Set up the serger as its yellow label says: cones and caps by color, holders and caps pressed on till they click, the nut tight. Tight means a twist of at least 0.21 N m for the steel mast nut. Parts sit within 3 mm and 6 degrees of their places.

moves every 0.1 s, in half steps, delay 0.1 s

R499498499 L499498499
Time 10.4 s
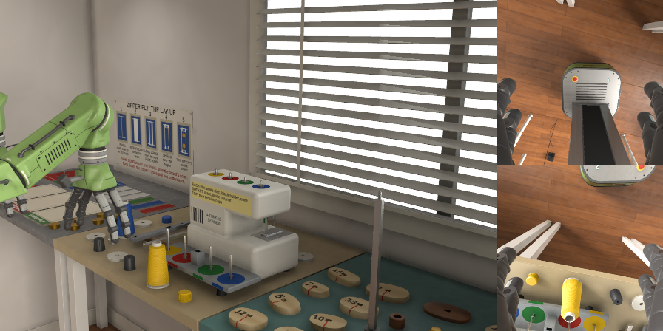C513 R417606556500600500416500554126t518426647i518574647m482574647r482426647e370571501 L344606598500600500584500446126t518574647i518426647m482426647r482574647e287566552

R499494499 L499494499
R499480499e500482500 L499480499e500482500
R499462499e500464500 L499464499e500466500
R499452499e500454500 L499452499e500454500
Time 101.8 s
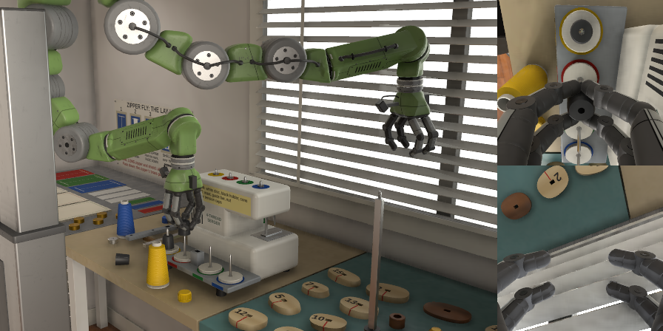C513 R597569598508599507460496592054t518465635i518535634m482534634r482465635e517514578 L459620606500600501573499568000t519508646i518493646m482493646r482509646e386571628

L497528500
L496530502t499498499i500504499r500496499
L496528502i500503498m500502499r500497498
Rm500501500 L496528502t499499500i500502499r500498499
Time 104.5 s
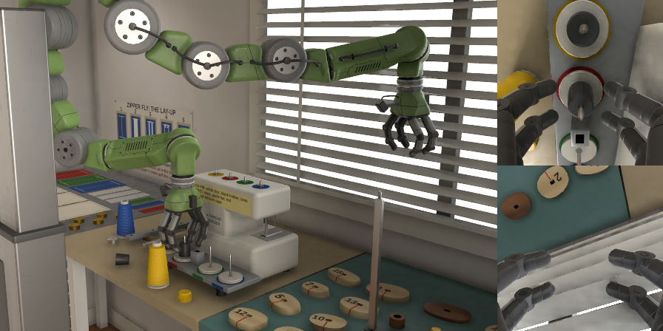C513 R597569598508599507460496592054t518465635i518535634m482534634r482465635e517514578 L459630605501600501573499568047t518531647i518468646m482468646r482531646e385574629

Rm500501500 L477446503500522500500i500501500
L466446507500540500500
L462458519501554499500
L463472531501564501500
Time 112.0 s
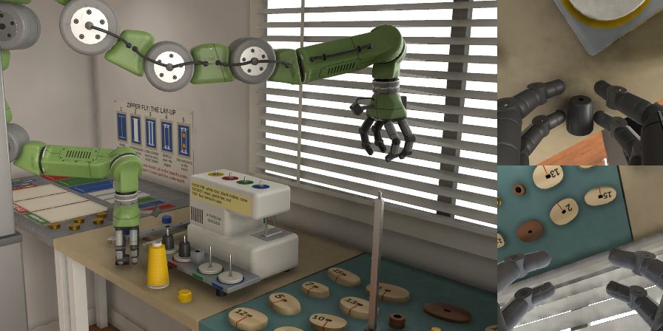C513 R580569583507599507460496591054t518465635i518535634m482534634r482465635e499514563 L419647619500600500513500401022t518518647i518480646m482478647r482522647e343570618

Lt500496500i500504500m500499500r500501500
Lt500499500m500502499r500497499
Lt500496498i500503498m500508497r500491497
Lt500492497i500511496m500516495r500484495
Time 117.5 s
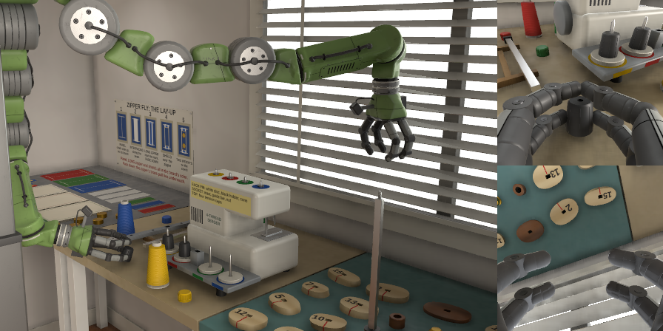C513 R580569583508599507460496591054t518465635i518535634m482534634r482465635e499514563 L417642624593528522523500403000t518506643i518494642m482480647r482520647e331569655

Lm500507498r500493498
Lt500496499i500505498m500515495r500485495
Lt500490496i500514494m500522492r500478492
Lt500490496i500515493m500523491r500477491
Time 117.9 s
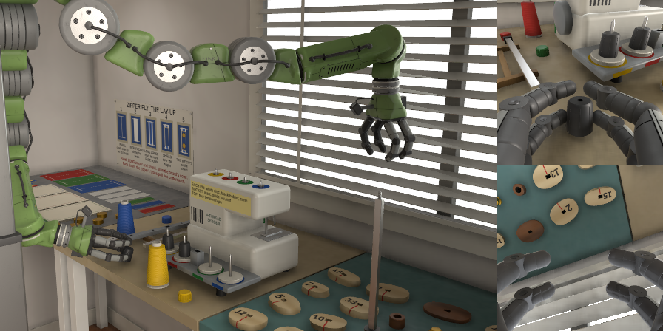C513 R580569583508599507460496591054t518465635i518535634m482534634r482465635e499514563 L417642624593528522523500403001t518508644i518491644m482480647r482520647e331569655

Li500510495m500522491r500478491
Lt500501500i500499500m500512496r500488496
Lt500505502i500493502m500506498r500493498
hold
Lt500501501i500499501m500511497r500489497
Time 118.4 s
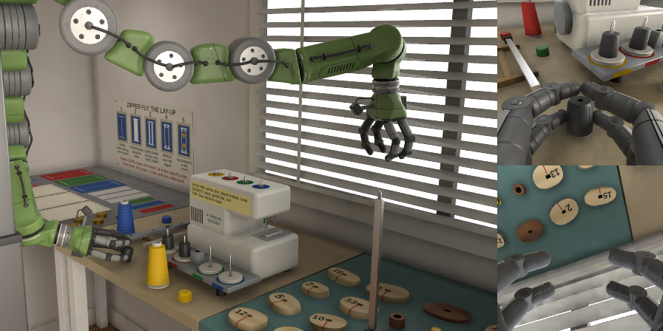C513 R580569583508599507460496591054t518465635i518535634m482534634r482465635e499514563 L417642624593528522523500403004t518509645i518490644m482479647r482520647e331569655

Lt500499499
L497500500t500507500i500494501m500504498r500497498
Lt500519502i500482503m500492500r500508500
L497498500t500524502i500477502m500487500r500513500
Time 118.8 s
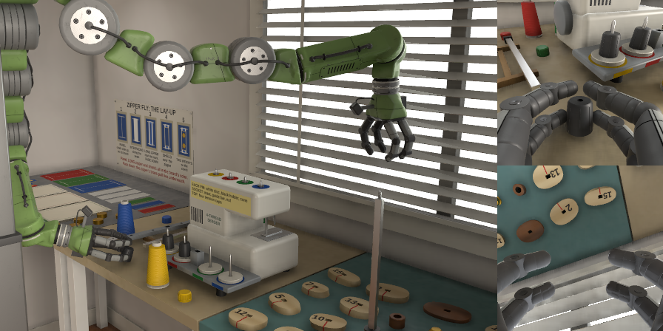C513 R580569583508599507460496591054t518465635i518535634m482534634r482465635e499514563 L417643624593528522523500403016t518516645i518484645m482478647r482522647e330569655

Li500482501m500486500r500514500
Lm500491500r500509500
Lm500497500r500503500
hold
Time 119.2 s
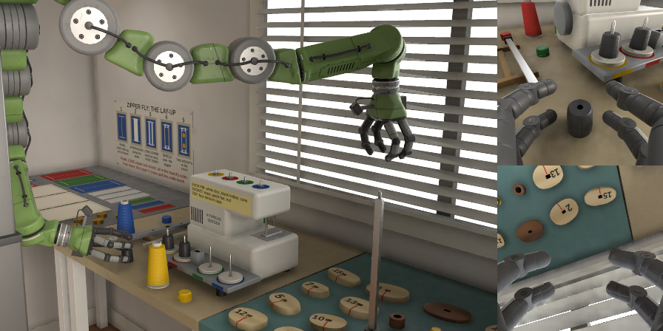C513 R580569583508599507460496591054t518465635i518535634m482534634r482465635e499514563 L417642624593528522523500403051t518534646i518467646m482466647r482534647e330569655

L496498499
L497496500
L499492499
L499484499
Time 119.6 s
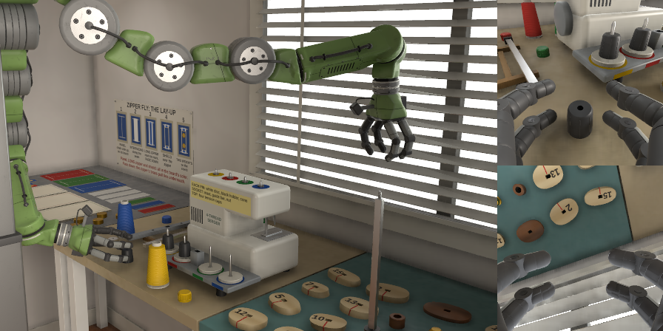C513 R580569583507599507460496591054t518465635i518535634m482534634r482465635e499514563 L417642624593528522523500403051t518534646i518466646m482466647r482534647e329569655

L500480500499500504500
L500480500498500517500
R496498499 L497482500495500528500
L496486499491500536500
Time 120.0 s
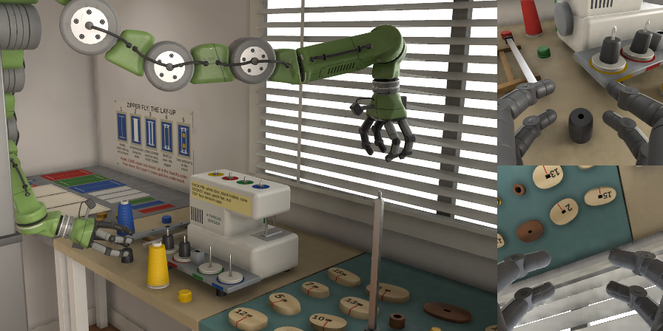C513 R580569584507599507460496591054t518465635i518535634m482534634r482465635e499514563 L417638625589540522524501403051t518534646i518466646m482466647r482534647e317565651

L497488497490500540500e413482406
L500486497490500540500e440490398
L503484497488500538500e468496406
L501490499490500540500
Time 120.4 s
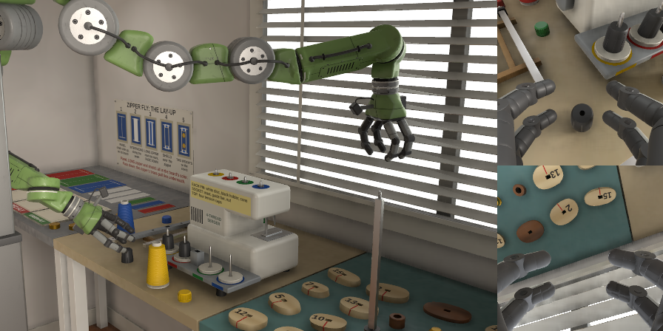C513 R579569583508599507460496591054t518465635i518535634m482534634r482465635e499514563 L417636625573565519525501403051t518534646i518466646m482466647r482534647e304563632

L501492496488502544500
L500494497486502556500
L500492497483502567500
L500492494483502567500
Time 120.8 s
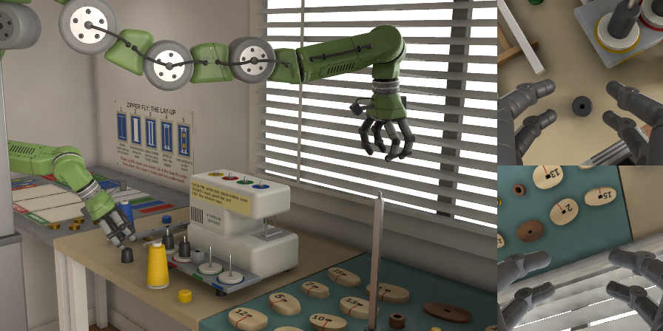C513 R579569583508599507460496591054t518465635i518535634m482534634r482465635e499514563 L417635625543590512524501403051t518534646i518466646m482466647r482534647e314567618

L501494496484502560500
L501498499487500548500
L499498499491500538500
L496500499495500528500
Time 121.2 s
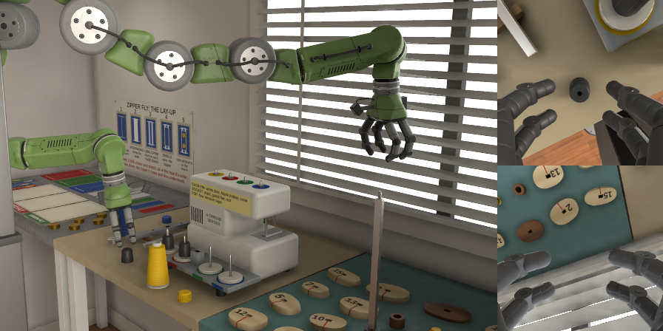C513 R580569583507599507460496591054t518465635i518535634m482534634r482465635e499514563 L417634624508600502523500403051t518534646i518466646m482466647r482534647e334571616

L497502500498500517500
L497502500497498509500
hold
L497500500500500500500
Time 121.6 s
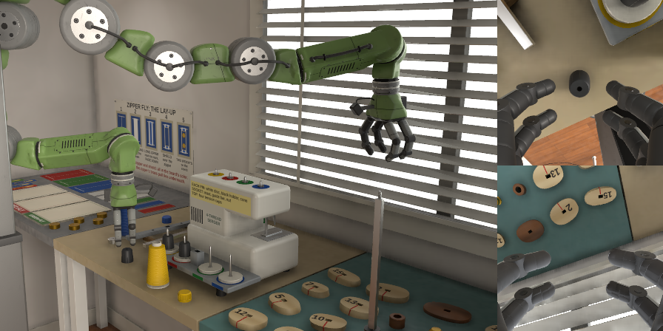C513 R580569583508599507460496591054t518465635i518535634m482534634r482465635e499514563 L417635624500600500524500403051t518534646i518466646m482466647r482534647e340571617

hold
Lt500497500i500503500m500503500r500497500
L499508501t500492500i500508500m500509500r500491500
L500516503t500488500i500512500m500512500r500488500
L502526504t500497499i500504499m500505499r500495499
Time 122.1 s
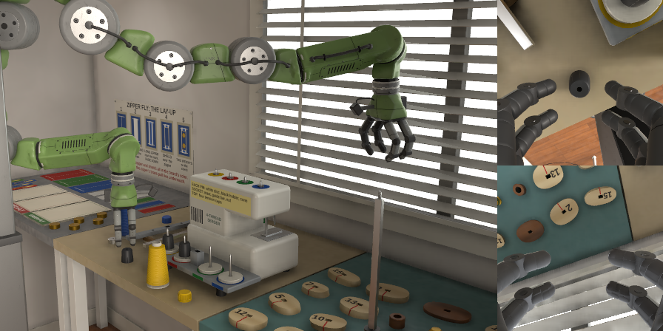C513 R580569583507599507460496591054t518465635i518535634m482534634r482465635e499514563 L417636624500600500523500403042t518529647i518471646m482471647r482529647e340572617

L500532503t500494498i500510497m500510497r500490497
L499532501t500497500i500503500m500503500r500497500
L497526500t500497500i500503500m500504500r500496500
L497518500t500496499i500506499m500507498r500493498
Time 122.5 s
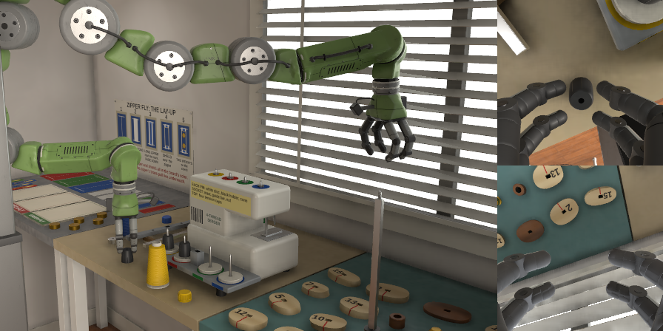C513 R580569583507599507460496591054t518465635i518535634m482534634r482465635e499514563 L417643625500600500523500403027t518522646i518479645m482479646r482521646e341573617

L497510500t500501501i500498501m500499501r500501501
L497504500t500498500i500503500m500504500r500496500
Lt500501502i500497502m500496502r500504502
Lt500500501
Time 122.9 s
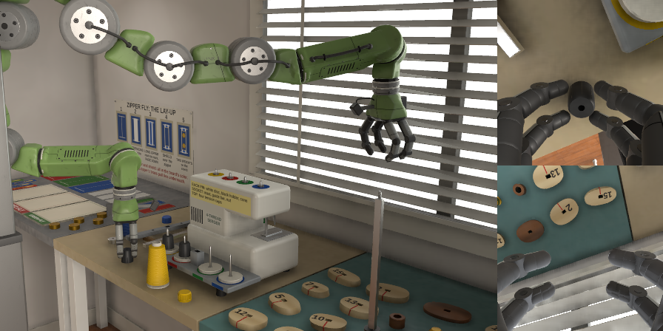C513 R580569583507599507460496591054t518465635i518535634m482534634r482465635e499514563 L417645625500600500523500403024t518521646i518480646m482482646r482518646e341573617

hold
Lt500497500i500502500m500503500r500497500
L499502499t500494500i500505500m500505500r500495500
Lr500495500
L499502499501500501500t500494500i500505500m500505500r500495500
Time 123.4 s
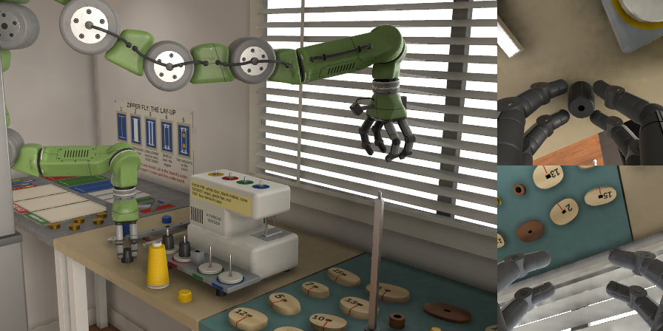C513 R580569583507599507460496591054t518465635i518535634m482534634r482465635e499514563 L417645624500600500523500403020t518518647i518482647m482483647r482517647e341573617

L497502500t500494500i500505500m500505500r500495500
L497502500t500494500i500505500m500505500r500495500
Li500505500m500505500r500495500
Lt500496498i500505498m500505498r500495498
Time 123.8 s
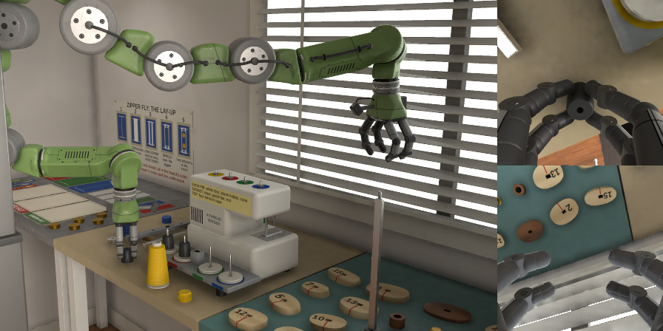C513 R580569583507599507460496591054t518465635i518535634m482534634r482465635e499514563 L417646624499600501523501403008t518511647i518487647m482488647r482512647e341574617

Lt500492497i500510496m500511496r500490496
L499496501t500490495i500514493m500515493r500486493
L499492501t500490496i500514494r500486494
L499484499
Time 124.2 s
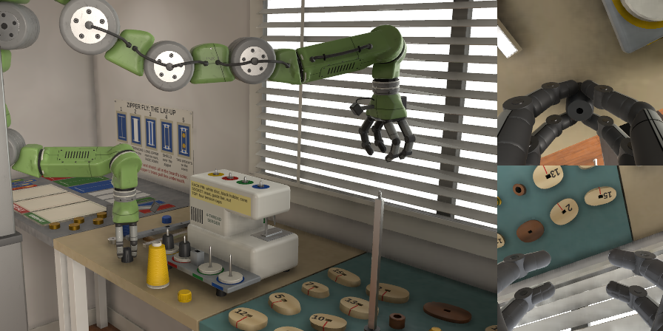C513 R580569583507599507460496591054t518465635i518535634m482534634r482465635e499514563 L418645625500600501523501403000t519507646i518491645m482492645r482508645e341573617

L497476497
L496462499500502500500
L498448496500504500500t499494497i500511495m500511495r500489495
L500432483500514500500i500509496m500509496r500491496
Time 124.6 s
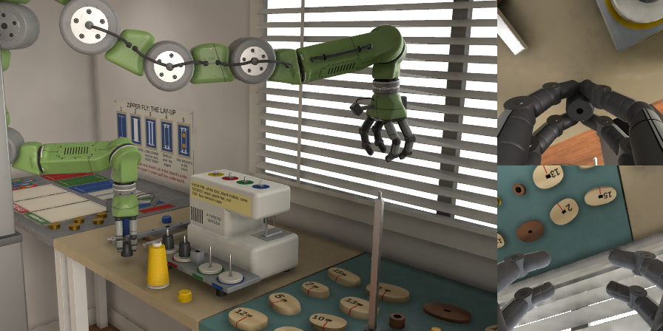C513 R580569583507599507460496591054t518465635i518535634m482534634r482465635e499514563 L418639624500600501522501403000t519506645i518491645m482492645r482508645e341572617

L502422469500524500500t499495498i500508497m500508497r500492497
L505424455500536500500t499496498
L506434445499542501500
L504448449499538501500i500507497m500507497r500493497
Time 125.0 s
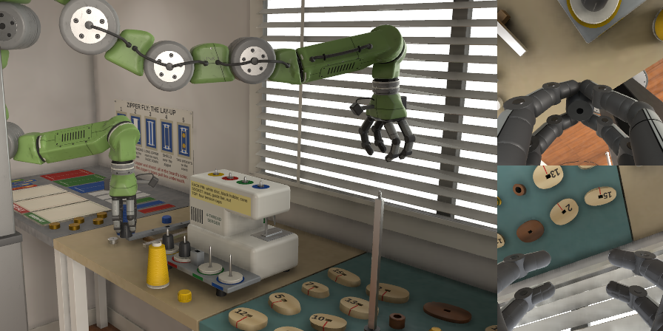C513 R580569583507599507460496591054t518465635i518535634m482534634r482465635e499514563 L419623616500600501502501400000t519507646i518491645m482492646r482508646e342568619

L502462460499532501500t500496499i500506498m500506498r500494498
L501474473500522500500i500505498
L501484484500512500500
L498494493t499498498i500504498m500504498r500495498
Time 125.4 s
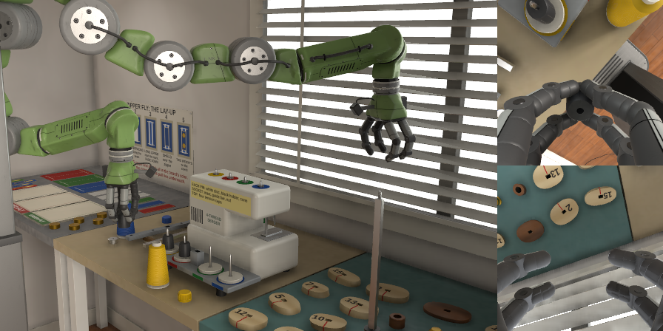C513 R580569583507599507460496591054t518465635i518535634m482534634r482465635e499514563 L420615609500600501481501402000t519507646i518491646m482492646r482508646e344566619

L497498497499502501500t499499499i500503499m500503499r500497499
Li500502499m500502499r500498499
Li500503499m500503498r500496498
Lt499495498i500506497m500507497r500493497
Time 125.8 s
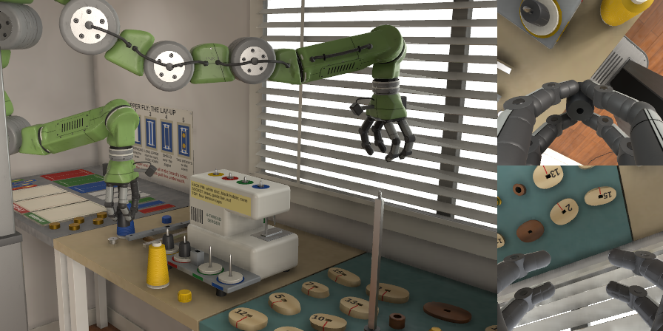C513 R580569583508599507460496591054t518465635i518535634m482534634r482465635e499514563 L420615608499600500479500402001t519508646i518491646m482491646r482509646e345566619

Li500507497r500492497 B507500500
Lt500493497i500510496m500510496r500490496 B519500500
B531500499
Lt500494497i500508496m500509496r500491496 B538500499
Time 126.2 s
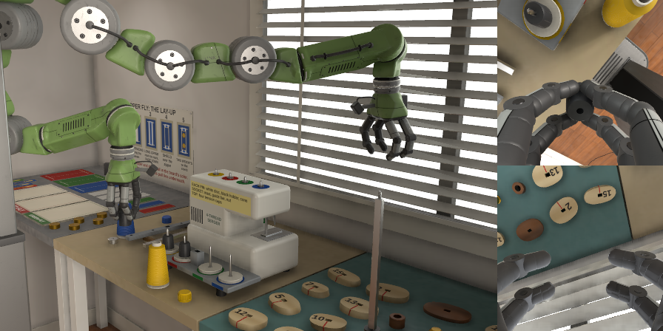C513 R582568585508599508460496591054t518465635i518535634m482534634r482465635e505514568 L422614610500600501479501402000t519507646i518491645m482492646r482508646e350566624

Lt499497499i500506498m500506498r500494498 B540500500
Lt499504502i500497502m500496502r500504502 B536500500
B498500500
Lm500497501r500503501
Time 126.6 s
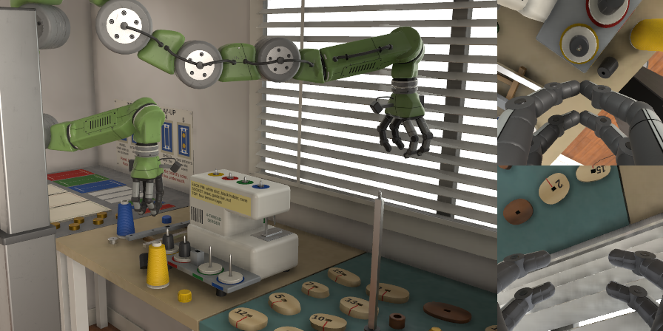C513 R597571599507600507460497592054t518465635i518535634m482534634r482465635e513514575 L437615624499600500479499402000t518507646i518492646m482493646r482507646e359565633

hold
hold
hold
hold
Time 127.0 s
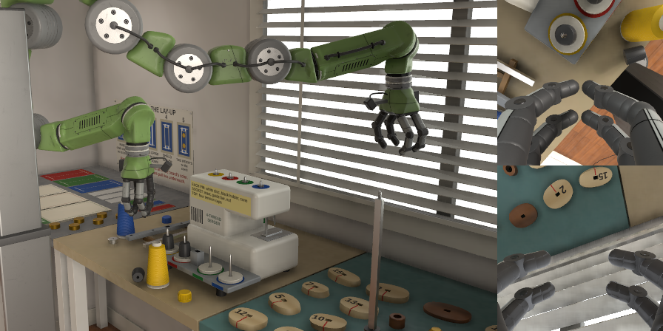C513 R587566590509599509460496591054t518465635i518535634m482534634r482465635e510514573 L427614615501600502479502402002t518509647i518491646m482491646r482509647e355566629

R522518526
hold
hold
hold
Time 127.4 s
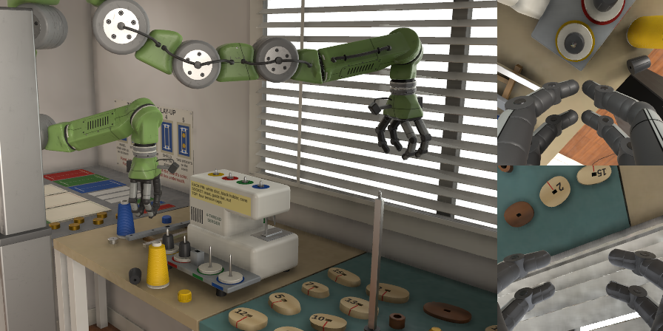C513 R593571596507600507460497591054t518465635i518535634m482534634r482465635e511514574 L433615620499600500479499402002t518509647i518491647m482490646r482510647e356566630

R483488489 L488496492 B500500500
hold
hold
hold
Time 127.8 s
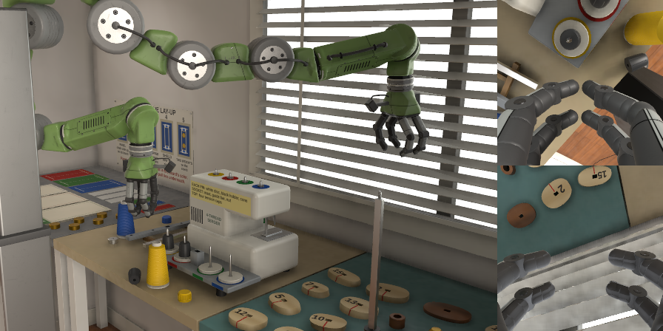C513 R590569593508599508460496592054t518465635i518535634m482534634r482465635e511513574 L431615618500600501479501402002t518509647i518491647m482490646r482510647e357566630

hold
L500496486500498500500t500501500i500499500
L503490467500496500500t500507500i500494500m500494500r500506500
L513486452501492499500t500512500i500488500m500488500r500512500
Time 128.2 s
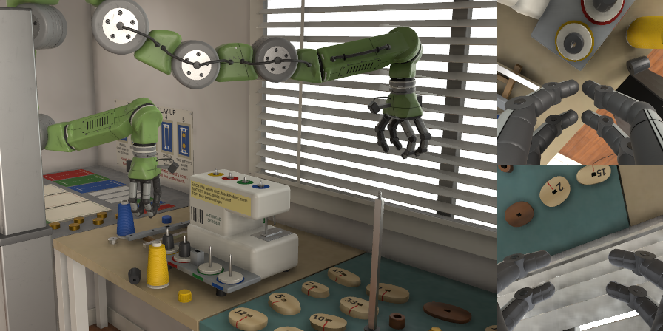C513 R592570595507599507460496592054t518465635i518535634m482534634r482465635e511514574 L432614617499600500480500402003t518510647i518490647m482490646r482510647e358566630

L521486440500490497500t500516500i500484500m500483500r500517500
L531484427499488499500t500514500i500484500m500484500r500516500
L535486420497488500500
L533490421499488499500
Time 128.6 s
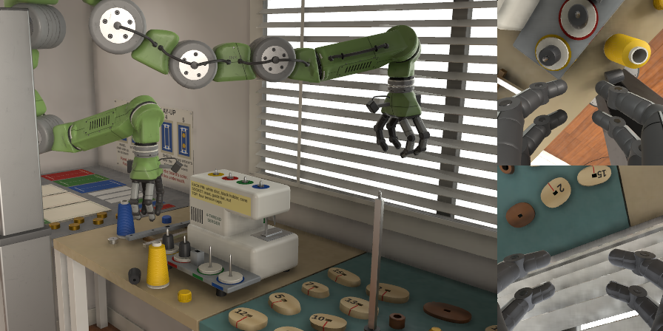C513 R591569594508599507460496592054t518465635i518535634m482534634r482465635e511514574 L438611603500600501488501401037t518527647i518474647m482474646r482526647e369566627

L527500431499488499500i500498500m500498500
L519512449499490499500
L510522466499494499500
L504522482499496499500
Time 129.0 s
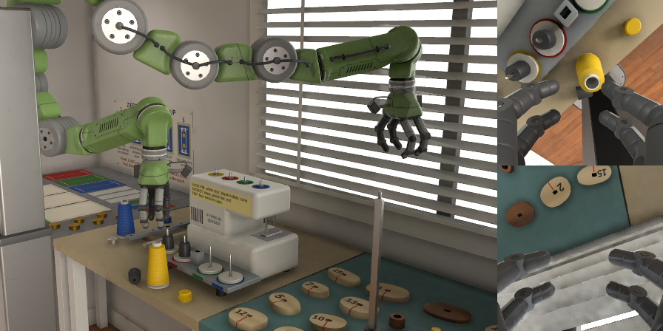C513 R591569594508599507460496592054t518465635i518535634m482534634r482465635e511514574 L444613590500600501496501400042t518529647i518471647m482471646r482530647e377567622

L501516493
L499508499
hold
hold
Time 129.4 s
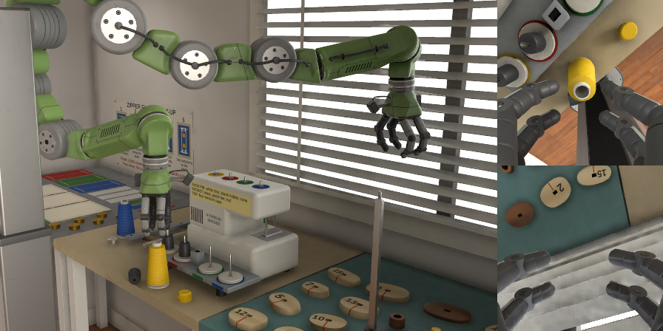C513 R591569595508599507460496592054t518465635i518535634m482534634r482465635e511514574 L445616588500600500497500400042t518529647i518471647m482471646r482530647e377568622

hold
L493508499
L491520497
L491534497
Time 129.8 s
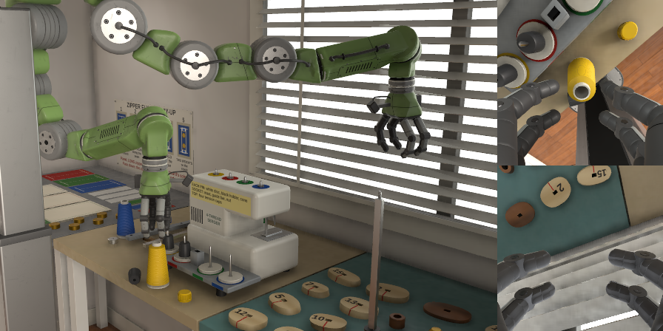C513 R591569594507599507460496592054t518465635i518535634m482534634r482465635e511514574 L444618588500600500497500400042t518529647i518471647m482471646r482530647e376569622

L496544499
L497544500
L497536500499498499500
L497524500
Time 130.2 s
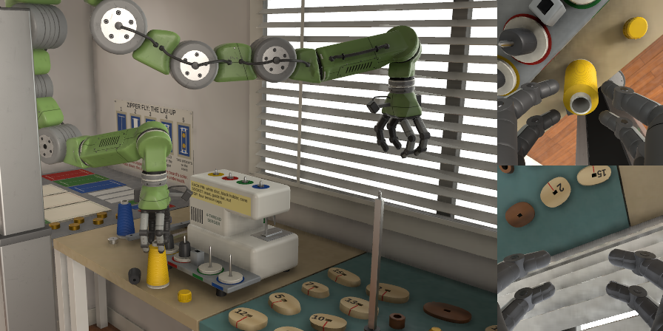C513 R591569594507599507460496592054t518465635i518535634m482534634r482465635e511514574 L444627587500600500498500400042t518529647i518471647m482471646r482530647e375572623

L497514500
hold
hold
hold
L497502500500502500500t500493500i500505500m500505500r500494500
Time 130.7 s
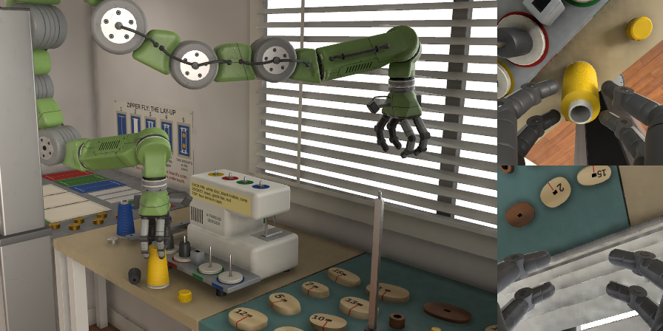C513 R591569594507599507460496592054t518465635i518535634m482534634r482465635e511514574 L444629587500600500498500400042t518529647i518471647m482471646r482530647e375572623

L499504501501502501500t500488500i500511500m500511500r500489500
L499504501t500487500i500512500m500512500r500488500
L499502499t500494500i500512500m500512500r500489500
L496502499t500497498i500504498m500502498r500497498
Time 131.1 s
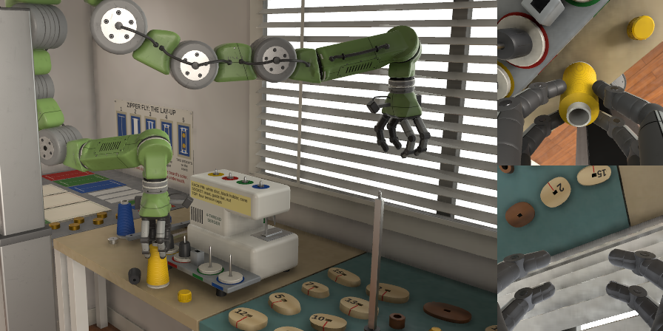C513 R591569594507599507460496592054t518465635i518535634m482534634r482465635e511514574 L444630587500600500497500400024t518519648i518479647m482480647r482520647e376572623

Lt500493496i500510495m500508496r500493496
Lt500487494i500515492m500514493r500485493
Lt500489495i500514494m500513495r500487495
L500496500t500491496i500512496m500511496r500490496
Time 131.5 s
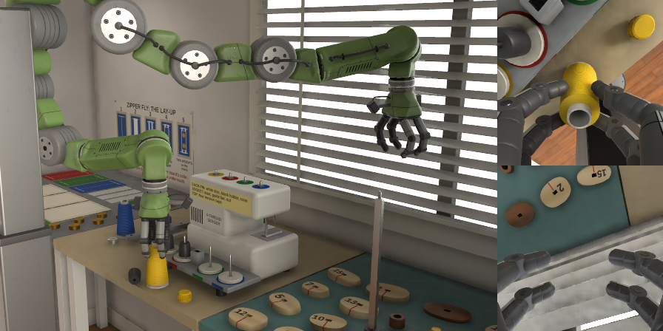C513 R591569594507599507460496592054t518465635i518535634m482534634r482465635e511514574 L444630587500600500497500400021t519518646i518481645m482481645r482518645e375572623

L500490500t500491497
L497482500
L497476500
L496464502500498500500
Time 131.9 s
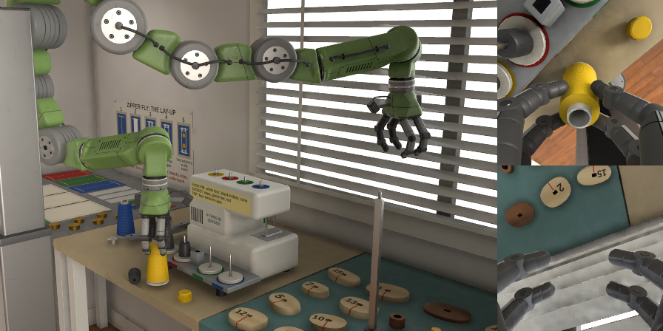C513 R591569594507599507460496592054t518465635i518535634m482534634r482465635e511514574 L444627587500600500497500400021t519518646i518480645m482481645r482517645e376571623

L497450506500494500500t499490496i500515495m500513496r500489496
L498438517500482500500t499488495i500517494m500515495r500486495
L501430531500466500500t499487494i500519492m500517493r500484494
L501434548500448500500
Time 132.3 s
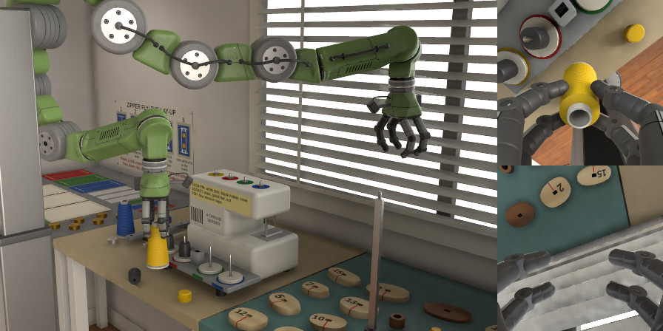C513 R591569594507599507460496592054t518465635i518535634m482534634r482465635e511514574 L444614591500600500511500401021t519517646i518481645m482482645r482517645e376568623

L501442559501434501500
L502452565501428501500
L502460565501428501500
L502468565501428501500
